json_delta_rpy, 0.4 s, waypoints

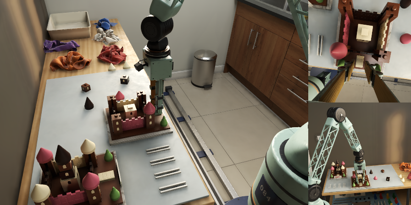R 417 -429 854, 0 0 -100, 0 -100 0, 40. Base. Camera 646 323 1454, -23 -77 -60, -96 28 0

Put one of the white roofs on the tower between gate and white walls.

{"arm": {"position": {"x": 0.8, "y": -0.1, "z": 50.4}, "rotation": {"roll": 0.1, "pitch": 0.1, "yaw": 0.0}}, "base": {"forward": 0.1, "left": 0.1, "turn_left": 0.0}}
